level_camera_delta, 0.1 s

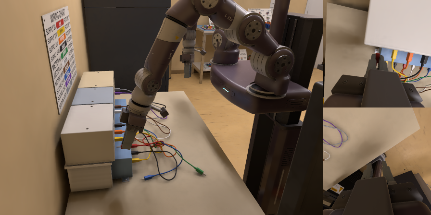R 154 452 1390, 0 98 -17, 33 16 93, 30. L -107 459 696, -32 95 -5, -17 0 99, 11. Base. Camera 1415, 1 43 90, 100 -1 0

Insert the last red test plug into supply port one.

R500500500500500500500 L492500498500500500489 B500500500
